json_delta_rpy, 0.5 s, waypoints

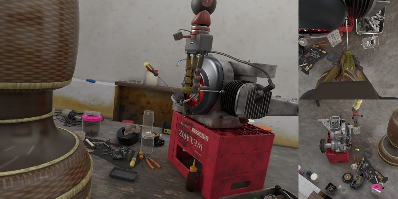R 442 -413 455, 1 0 -100, -44 -90 0, 20. Camera -237 -807 538, 74 65 -18, 67 -74 10

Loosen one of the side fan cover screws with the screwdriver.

{"arm": {"position": {"x": 4.7, "y": -2.2, "z": -3.4}, "rotation": {"roll": -0.1, "pitch": -0.1, "yaw": 0.0}, "grip": 0.00}}
